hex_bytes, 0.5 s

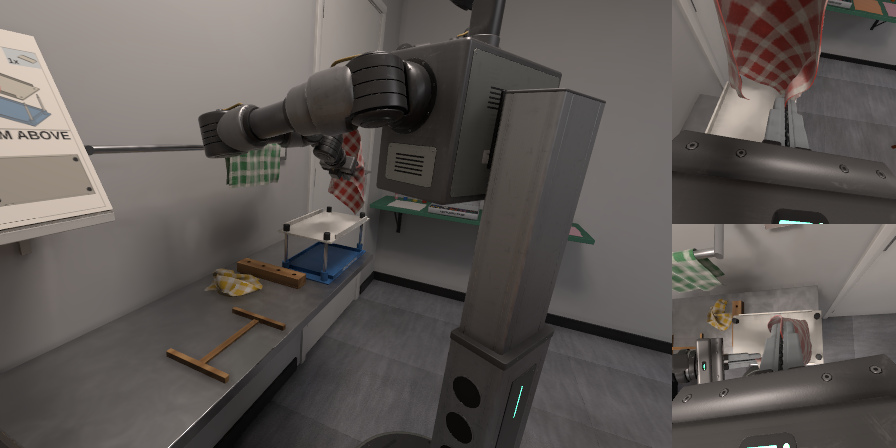R 51 -12 1248, -59 80 14, 27 2 96, 2. L 47 155 1139, 32 51 80, 91 9 -41, 2. Base. Camera 487, 2 28 96, 100 -7 0

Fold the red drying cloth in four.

77682082565174CB9BF9180B8176D183864083BF92800800800
